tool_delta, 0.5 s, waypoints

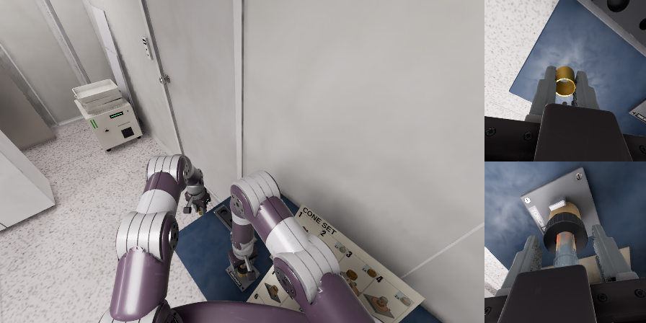R 4 864 317, 1 100 -1, 88 0 48, 63. L -184 825 536, 0 100 1, 90 1 -43, 23. Base. Camera 953, 0 70 72, 100 0 0

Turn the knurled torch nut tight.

R500500500500500500478 L500500500500500500477 B500500500
